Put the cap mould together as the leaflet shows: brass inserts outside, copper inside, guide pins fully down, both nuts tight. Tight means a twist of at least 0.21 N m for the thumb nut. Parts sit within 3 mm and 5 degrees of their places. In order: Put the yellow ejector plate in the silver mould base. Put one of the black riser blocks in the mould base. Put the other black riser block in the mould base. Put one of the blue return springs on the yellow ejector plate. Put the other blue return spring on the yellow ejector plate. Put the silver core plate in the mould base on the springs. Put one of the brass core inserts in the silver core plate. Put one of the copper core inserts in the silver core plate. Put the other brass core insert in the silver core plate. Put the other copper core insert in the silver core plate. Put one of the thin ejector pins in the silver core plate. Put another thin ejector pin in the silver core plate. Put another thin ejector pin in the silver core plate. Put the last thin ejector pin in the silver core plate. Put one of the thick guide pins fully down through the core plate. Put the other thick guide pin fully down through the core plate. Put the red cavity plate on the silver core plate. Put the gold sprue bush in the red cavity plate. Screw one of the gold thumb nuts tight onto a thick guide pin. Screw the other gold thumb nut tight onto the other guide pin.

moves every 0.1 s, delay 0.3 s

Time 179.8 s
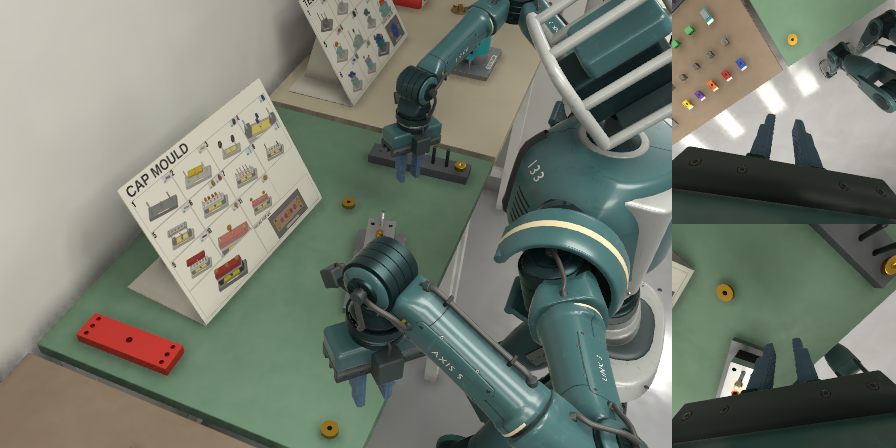C543 R540733545499600500588500547024e593658592 L512689380500600501594500535024e568668342

R523505549501495500500
R522504548501495500500
R521504545501496500500
R517503538501496500500
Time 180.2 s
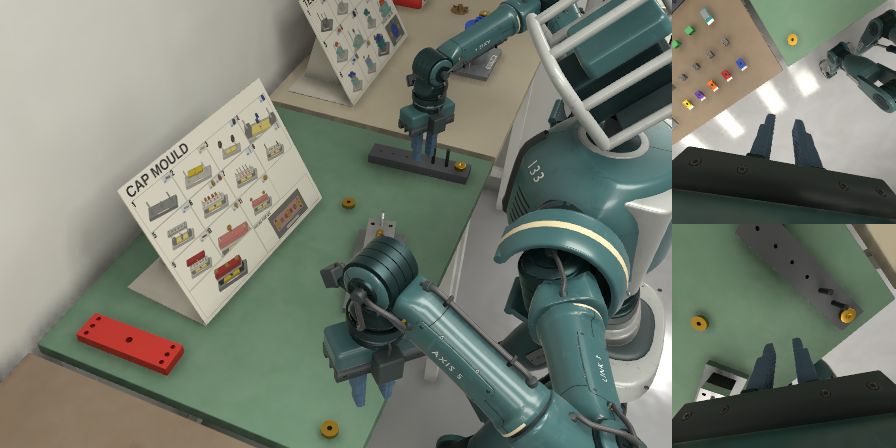C543 R550735565500600500585500553024e613663599 L512688380500600501594500535024e568668342

R510502523
hold
R500500501
R500500500
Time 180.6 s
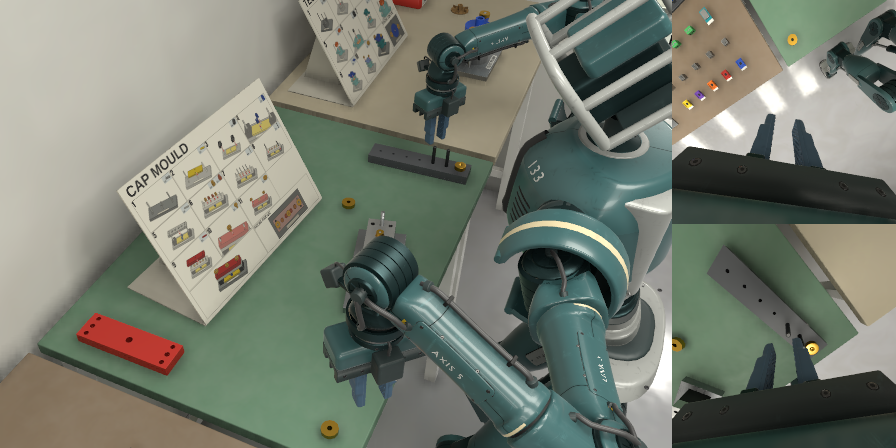C543 R558736582500600501581500558024e630670600 L512689380500600501594500535024e568668342

R500502500
R500510500
R500519500
R500523500
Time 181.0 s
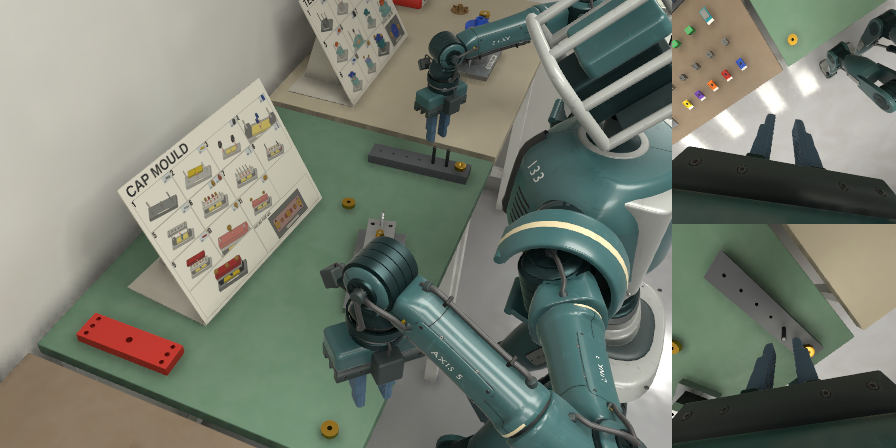C543 R558737583500600501581499558024e631671600 L512689380500600501594500535024e568668342

R500520500
R500512500
hold
hold
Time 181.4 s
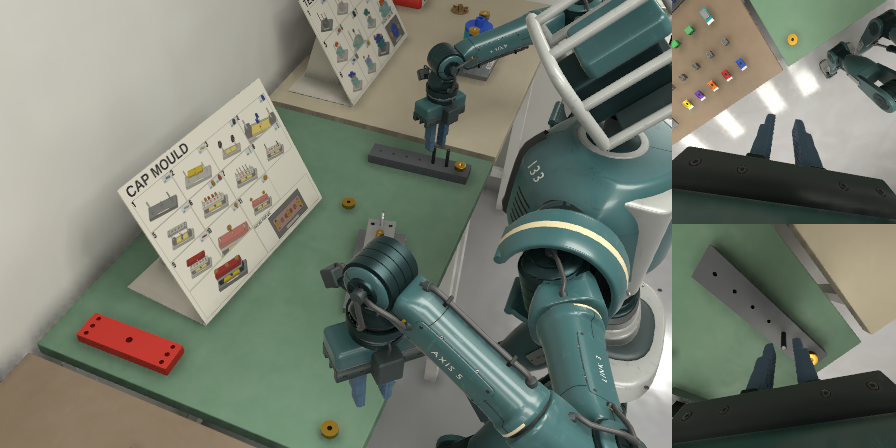C543 R558744583500600501581499558024e630672600 L512689380500600501594500535024e568668342

R500500500499500500476
hold
R500500500500500500500
hold
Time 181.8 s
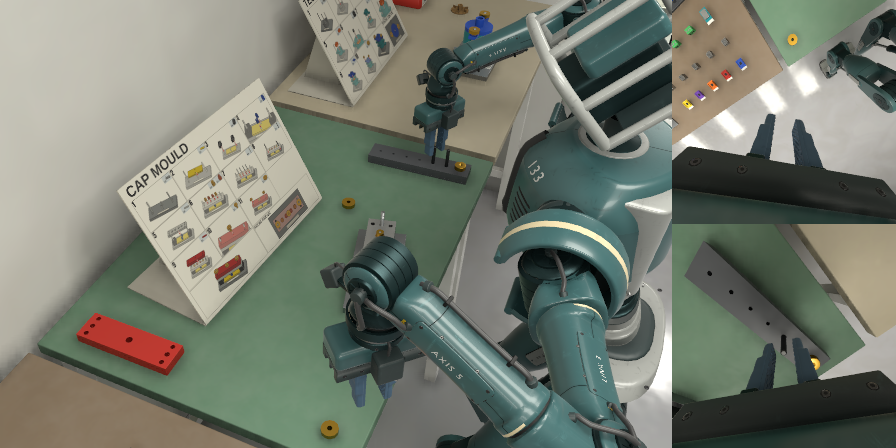C543 R558746583500600501581499558023e630673600 L512689380500600501594500535024e568668342

hold
hold
hold
hold
R500487499
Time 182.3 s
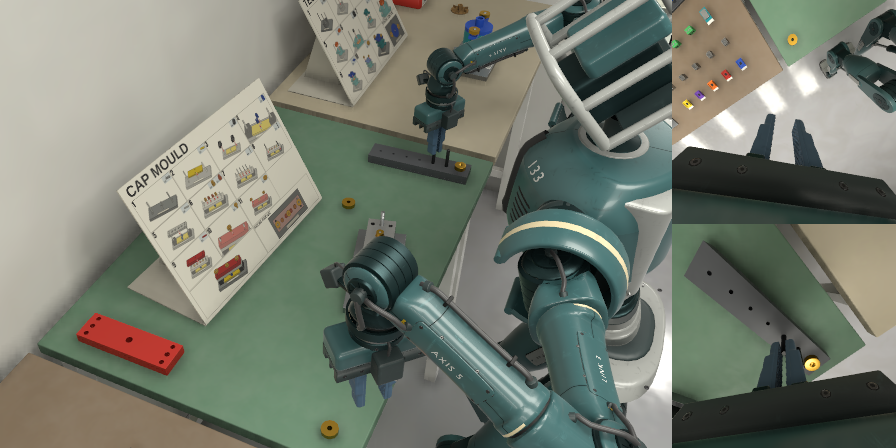C543 R558746583500600501581500558007e630673600 L512689380500600501594500535024e568668342

R499475498
R496470491
R493474483
R490482476500496500500
R487489470500491500500
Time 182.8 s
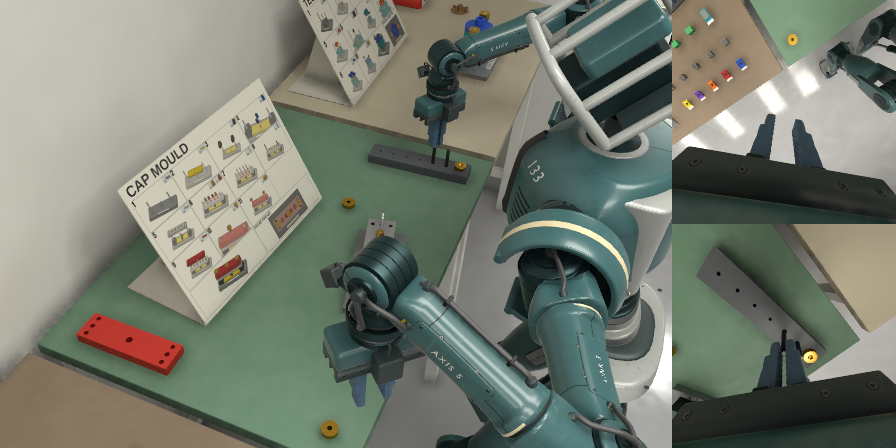C543 R558739583500600501581500558007e630672600 L512689380500600501594500535024e568668342

R484492461500489500500
R481491454499489500500e459482494
R479491449499489500500e454481491
R478490449500489500500e451481487
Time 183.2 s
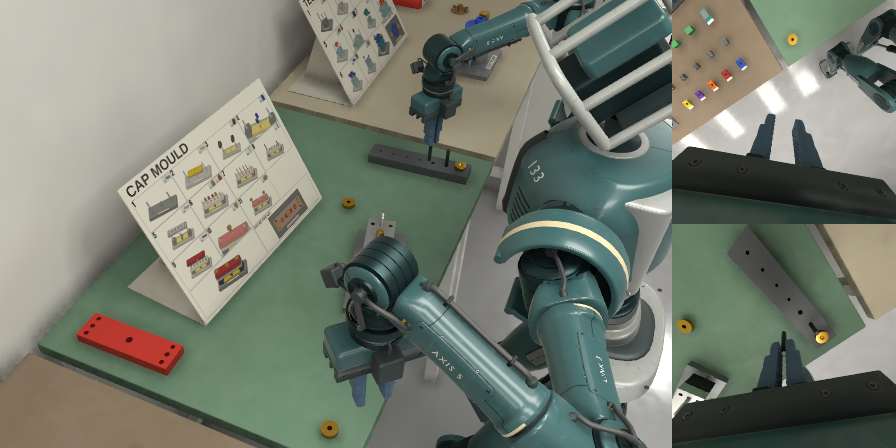C543 R553733572500600501576499564007e624668600 L512689380500600501594500535024e568668342

R479491448500489500500e450485483
R479490449499488500500e452485479
R478490449499489500500
R477490449499489500500
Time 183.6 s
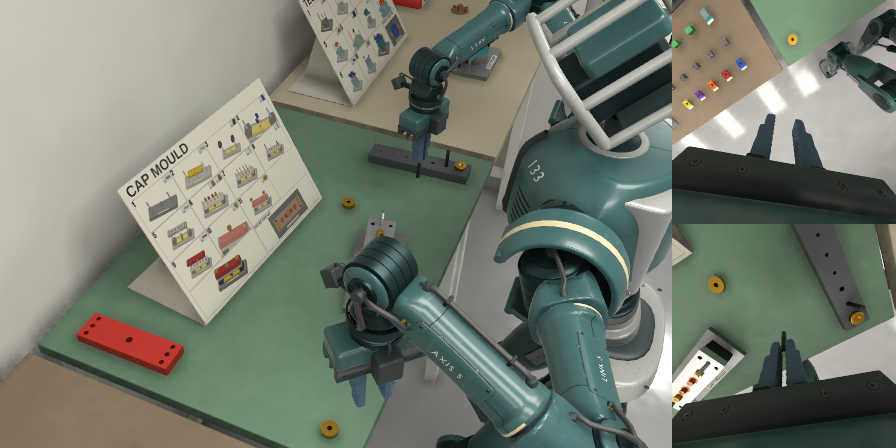C543 R545729551500600501565499576007e606661597 L512689380500600501594500535024e568668342

R478491449500489500500
R479491449500489501500e459491466
R479490449500489501500e462491464
R478490449499489500500e464495462
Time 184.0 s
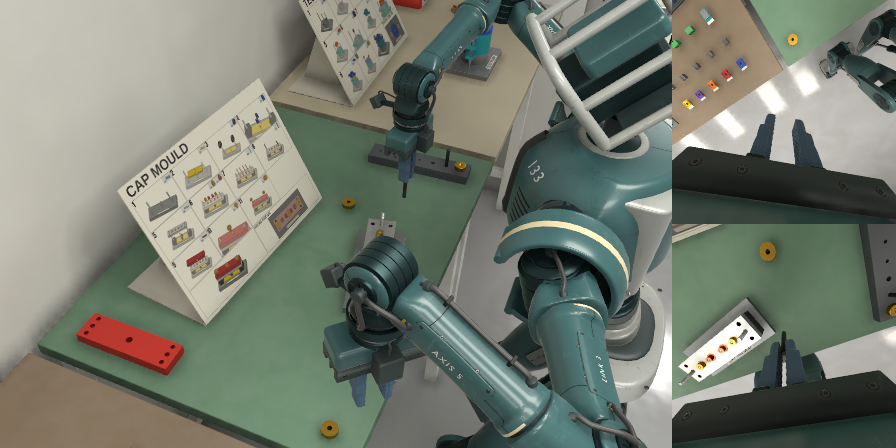C543 R535725529501600501552499585007e586655587 L512689379500600501594500535024e568668342

R478491450499489500500e467497460
R478491450499489501500e470498458
R478490449500489501500e473499456
R480491451500489500500e476501456
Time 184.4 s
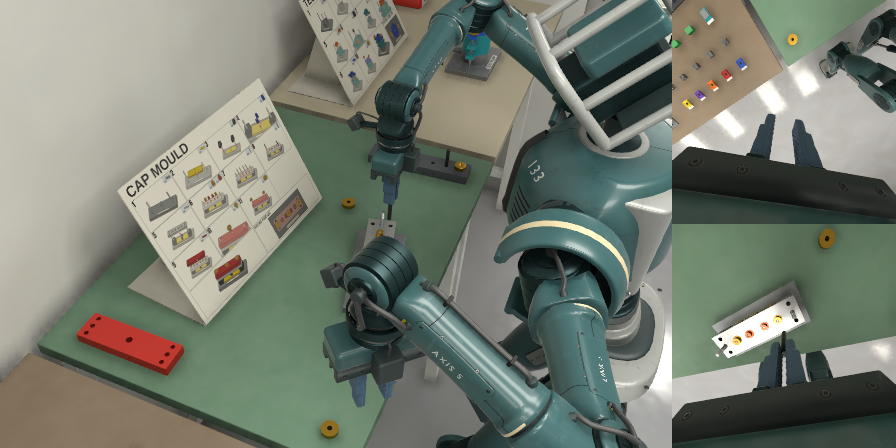C543 R526721508501600501538499593007e569652572 L512689379500600501594500535024e568668342

R483495459500490500500e482503462
R486500469500491501500e487504470
R491512479
R494522487
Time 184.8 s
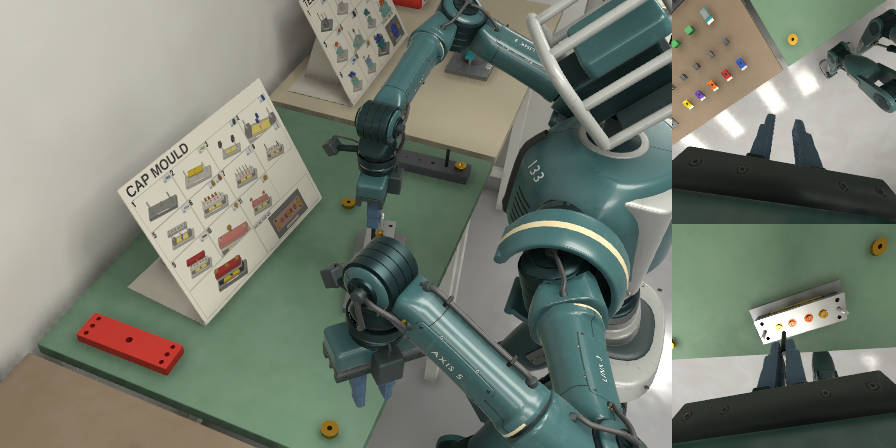C543 R518717487501600501523499597007e557652554 L512689379500600501594500535024e568668342

R497529493499500500500
R499527498
R500518500
hold
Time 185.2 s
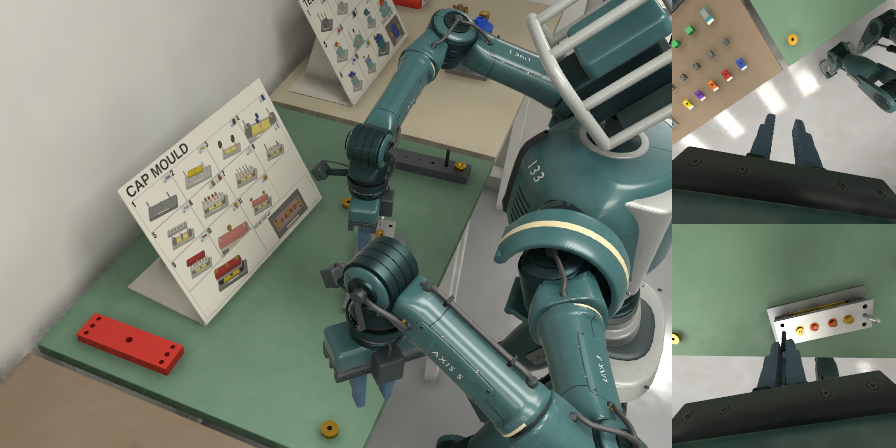C543 R514723479500600501517499599007e552655544 L512689379500600501594500535024e568668342

hold
hold
R500504501
R500508501
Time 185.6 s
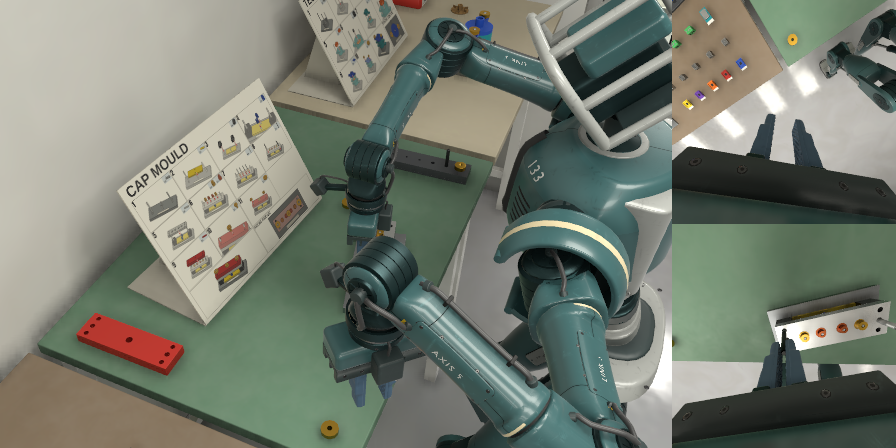C543 R514729479500600500517500599007e550659544 L512689380500600501594500535024e568668342

R500509501
R500506500
R500503499
hold
hold
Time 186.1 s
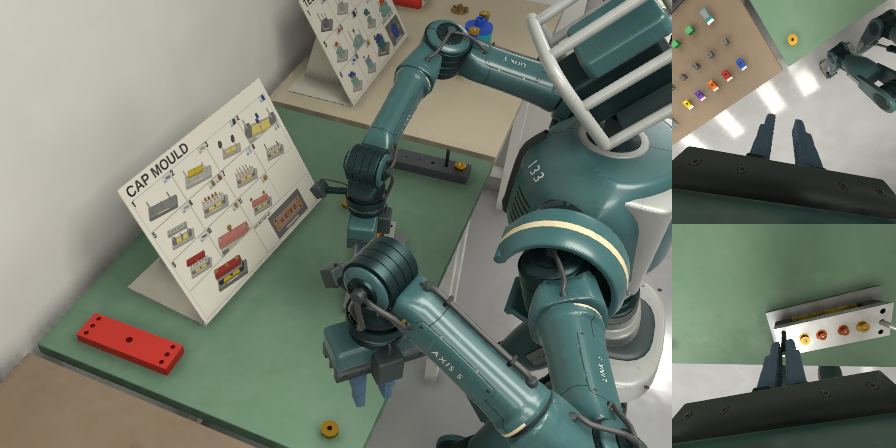C543 R514732479500600500517500599007e550661544 L512689380500600501594500535024e568668342

hold
R500510500
R500519500
R500522500
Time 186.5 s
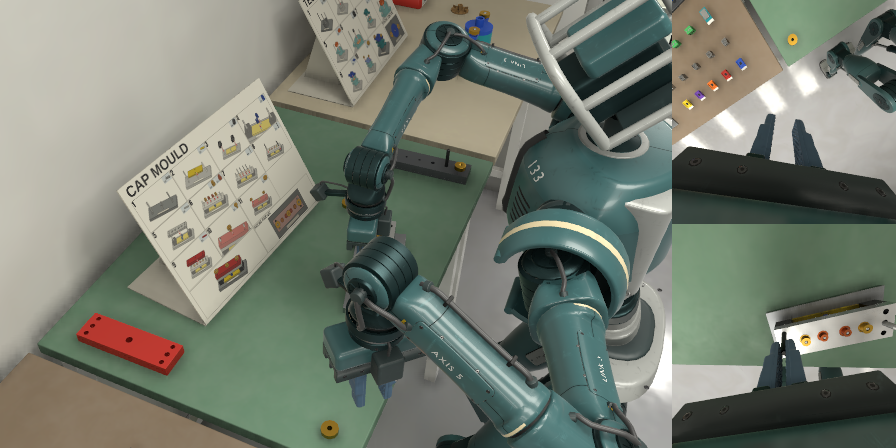C543 R514733479500600500517500599007e550661544 L512689380500600501594500535024e568668342

R500518500
R500514500
R500510501
R500506500
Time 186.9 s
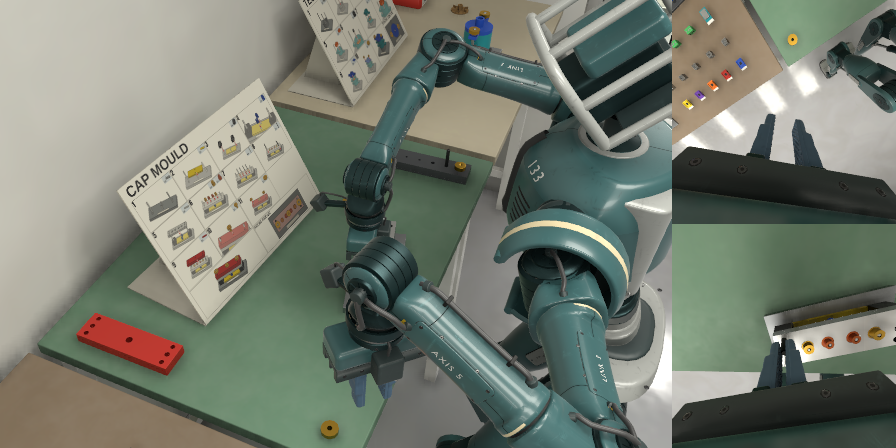C543 R514739479500600500517500599007e549664543 L512689380500600501594500535024e568668342

hold
hold
R500501500500500500511
hold
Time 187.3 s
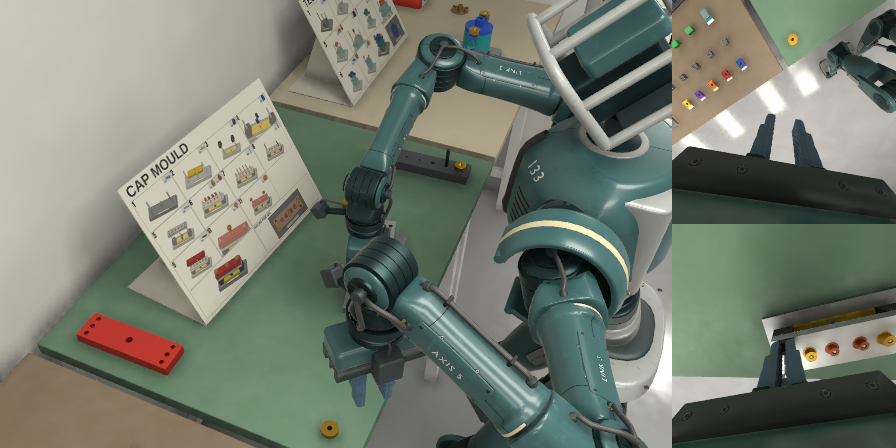C543 R514743479500600500517500599007e549667543 L512689380500600501594500535024e568668342

hold
hold
hold
hold
R500487500
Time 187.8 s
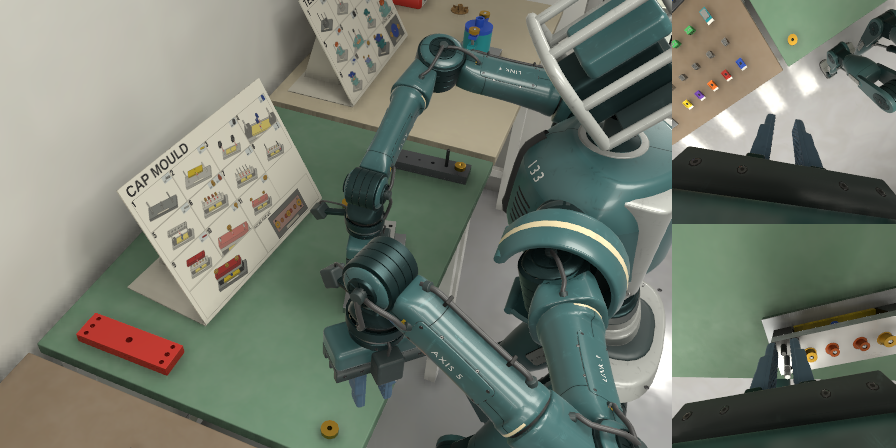C543 R514743479500600500517500599018e549667543 L512689380500600501594500535024e568668342

R500475501
R503471507e506480507
R507476515500500500506
R513485525500503500500
R517494533500506500500
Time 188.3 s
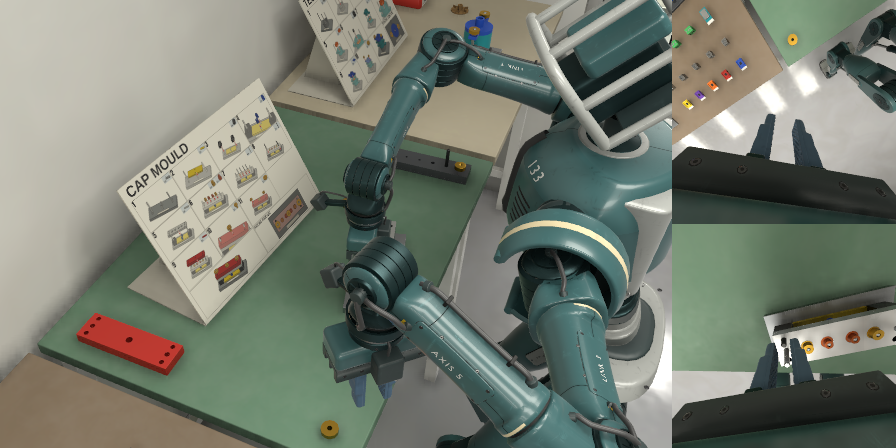C543 R514737479500600500517500599018e549664543 L512689379500600501594500535024e568668342

R521501541500508499500
R523502546500508499500
R525503549501508500500
R526503549501507500500e531496541
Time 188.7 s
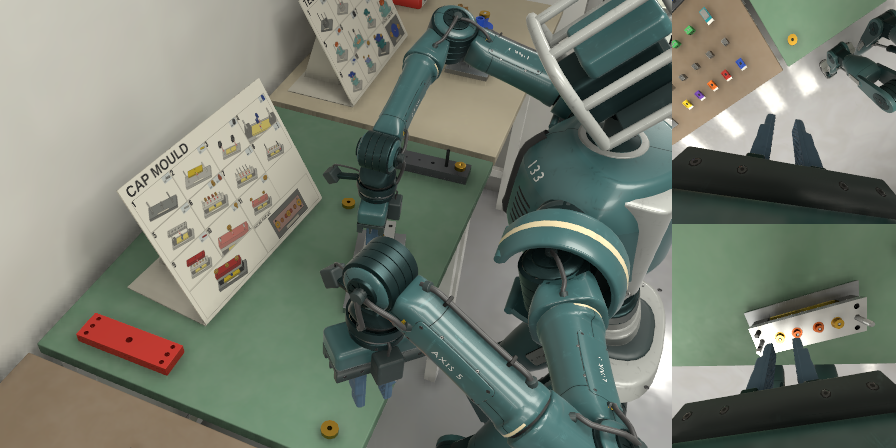C543 R520732490499600500522500598024e554658553 L512689380500600501594500535024e568668342

R525503548500507499500e535496540
R525502549500507499500
R525502549500507499500
R525503548501507500500
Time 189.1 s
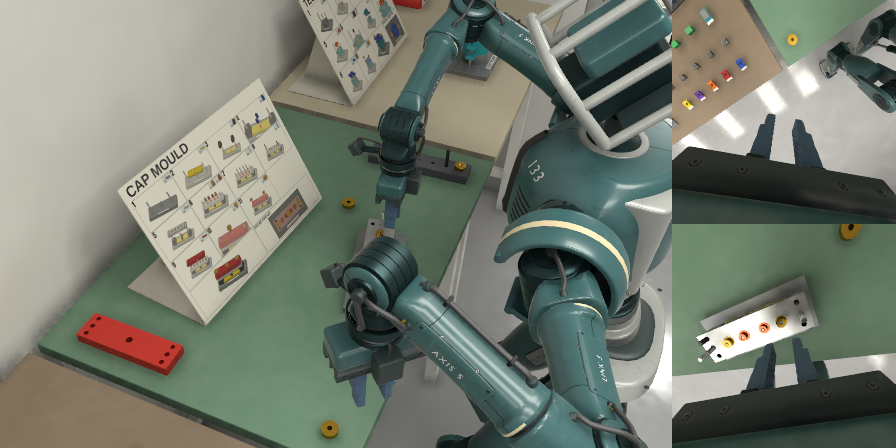C543 R530733511499600500532500595024e566657571 L512689379500600501594500535024e568668342

R525503549501507500500
R524503548500507500500e549504526
R525503549500508499500e552508524
R524502548501507499500e553511521
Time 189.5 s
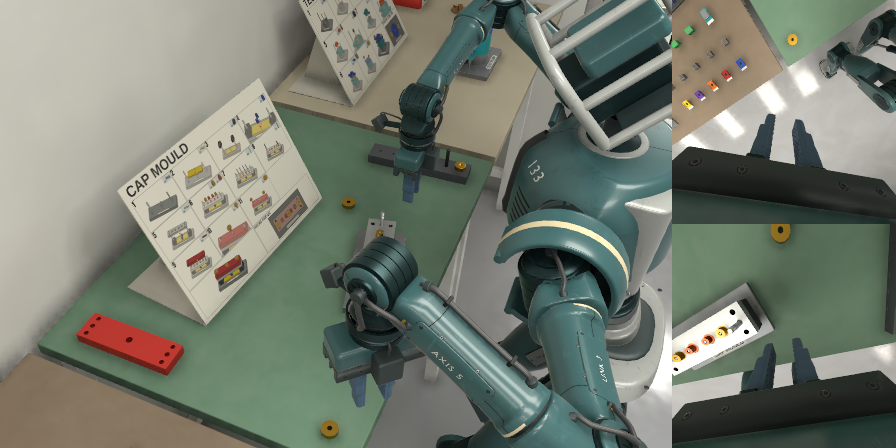C543 R540734531499600501542500591024e583657587 L512689380500600501594500535024e568668342

R525503548501507499500e553514516
R524503548500507500500e556514512
R524503549500507500500
R524503548501507500500
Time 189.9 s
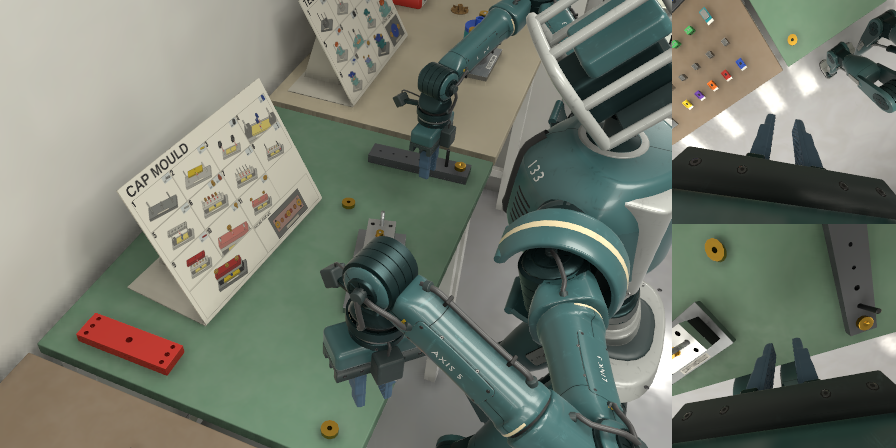C543 R551735551500600500551500586024e605661597 L512689380500600501594500535024e568668342

R523503547501507499500
R520502542501507499500
R513501527
hold
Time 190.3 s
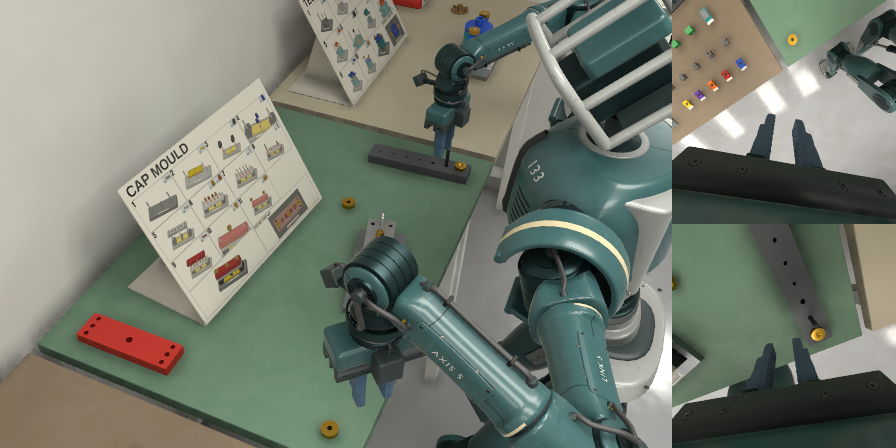C543 R561736571500600500560500580024e628668600 L512689380500600501594500535024e568668342

hold
R499500500
R500502500
R500510500
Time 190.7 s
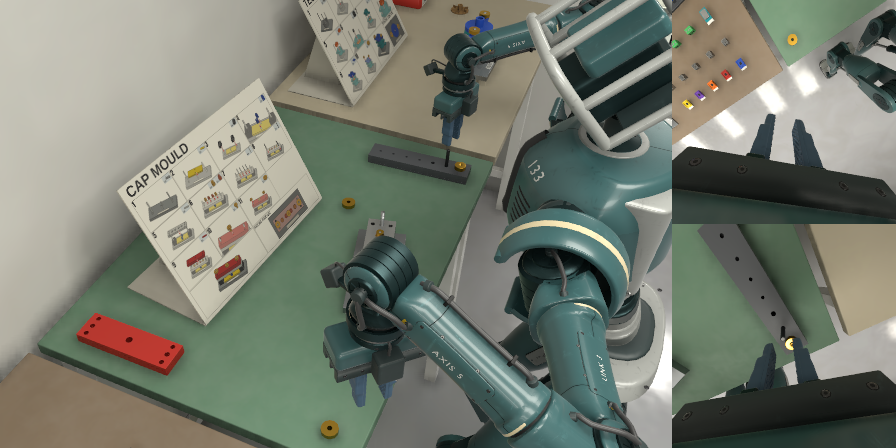C543 R566736581500600501564499577024e639674599 L512689380500600501594500535024e568668342

R499519500
R499523500
R500520500
R500513500
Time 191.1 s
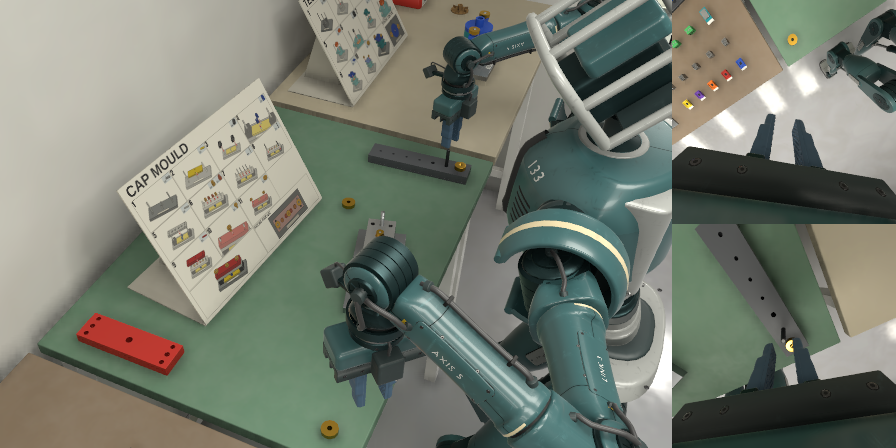C543 R566739581500600501564499577024e638674599 L512689379500600501594500535024e568668342

hold
hold
R500499500500500501476
hold
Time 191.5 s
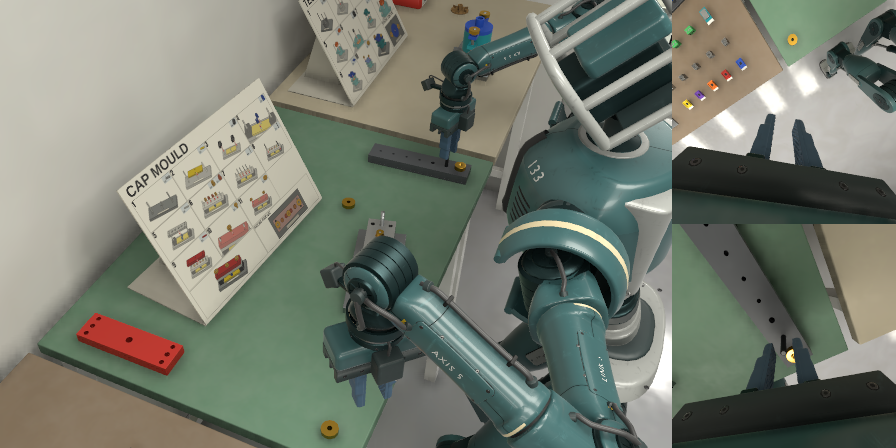C543 R566746581501600501564499577024e637675600 L512689380500600501594500535024e568668342

R500500500500500500500
R500500500
hold
hold
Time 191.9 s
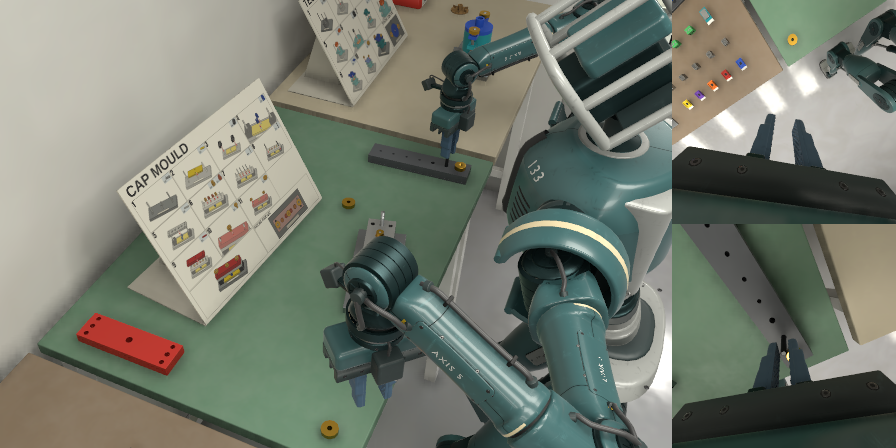C543 R566746581500600501564499577009e637675600 L512689380500600501594500535024e568668342

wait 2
R500488500
R499477499
R496470493
R492472486500499500500
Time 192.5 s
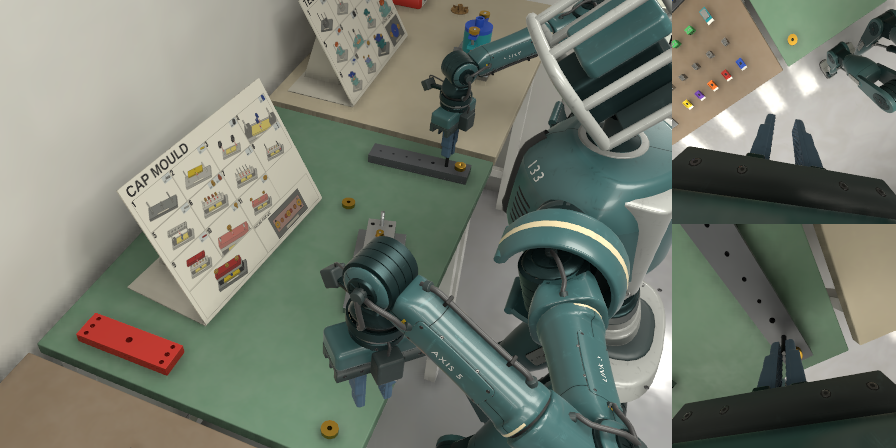C543 R566746581500600501564499577007e637675600 L512689380500600501594500535024e568668342

R487478478500495500500
R483485472500491500500
R480488464500490500500
R476488458500489500500
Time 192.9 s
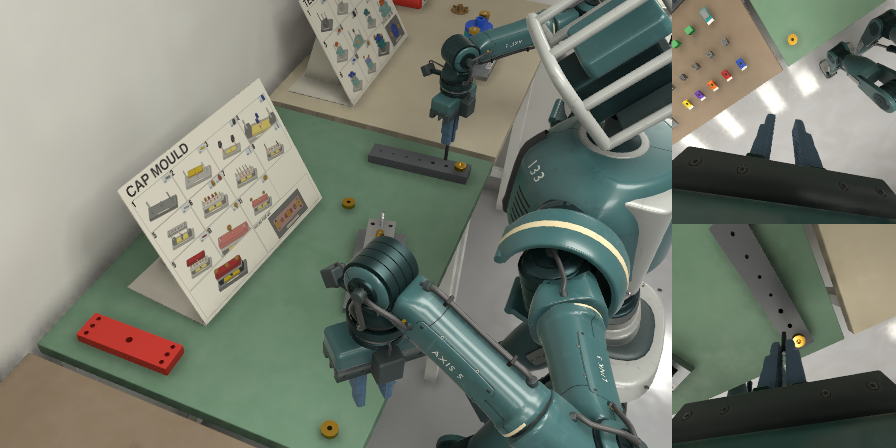C543 R563734577500600501563499578007e636673600 L512689380500600501594500535024e568668342

R475487456500489500500
R474486456499489500500
R474486456499490500500
R474486455499490500500
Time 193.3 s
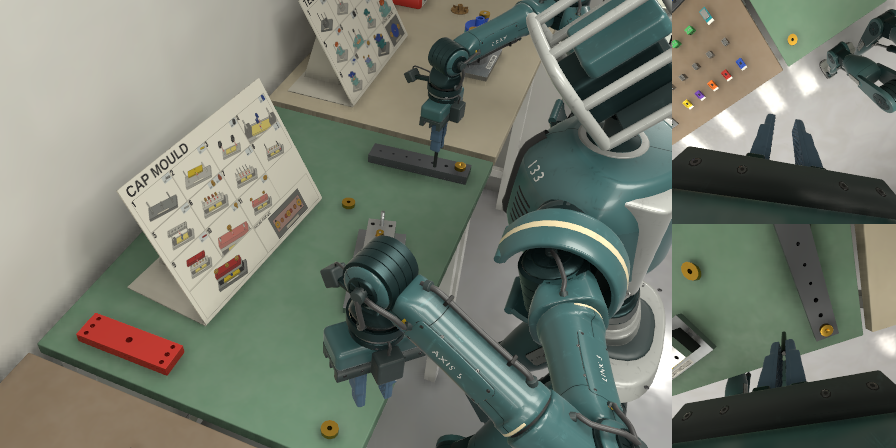C543 R554729561500600502550499586007e621666600 L512689380500600501594500535024e568668342

R474487455499489500500
R474487455500489501500e455484476
R475487456500489501500e458484473
R476487458500490500500e462488473
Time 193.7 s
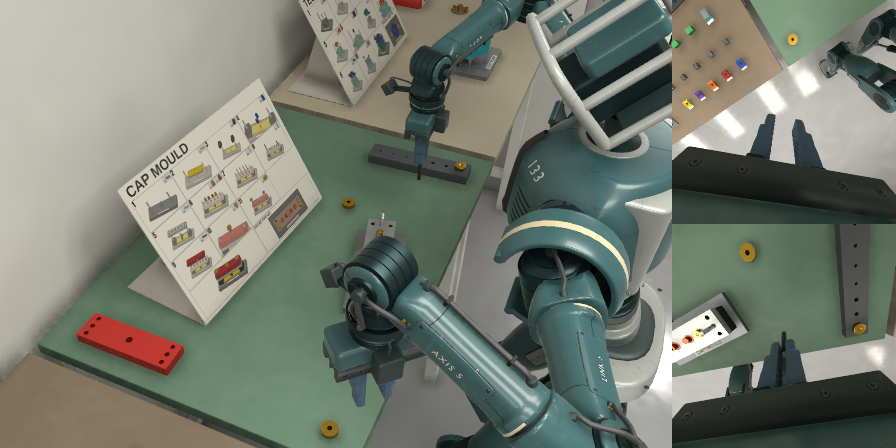C543 R544723543500600501537499593007e600659595 L512689380500600501594500535024e568668343

R479492464499491500500e468494475
R483499472499492500500e475498480
R489511482
R494522489500498501500
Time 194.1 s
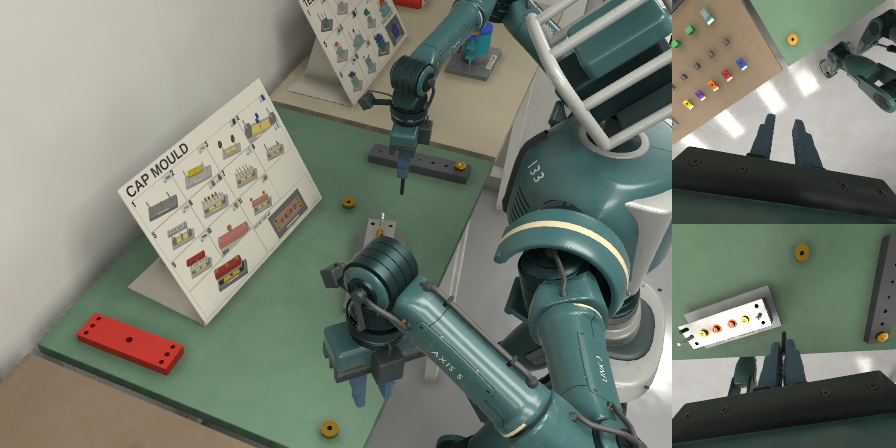C543 R533718524500600501522499597007e582653584 L512689379500600501594500535024e568668342

R498527495
R499525499
R500516500
hold
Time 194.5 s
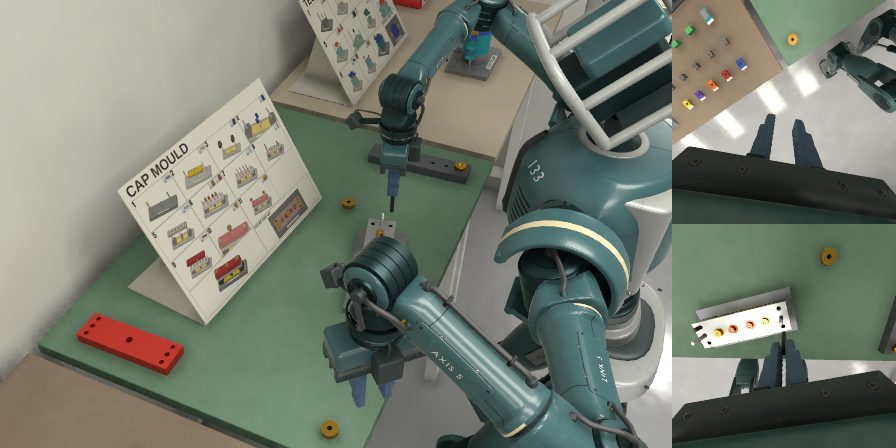C543 R529724517500600501516499599007e573655578 L512689380500600501594500535024e568668342

hold
hold
R500504501
R500508500
